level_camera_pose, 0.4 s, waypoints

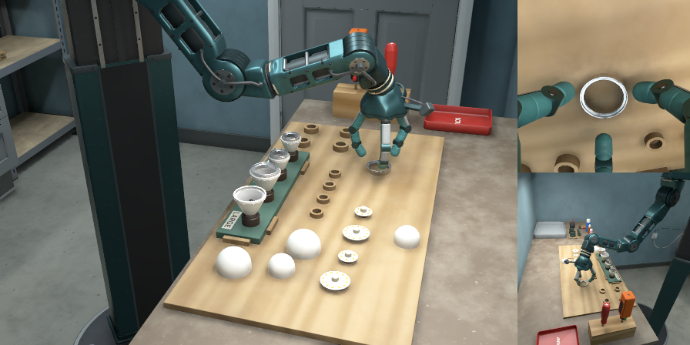R 242 592 1182, -1 100 -1, -88 -1 -47, 62, tips 0 -39 152, 34 20 152, -34 20 152. Base. Camera 642, -1 47 88, 100 3 0
R560648546499600499412499453062t500500500i500500500m500500500 B500500500

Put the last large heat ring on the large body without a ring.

R560653545500600499411499453062i499499500m501499500
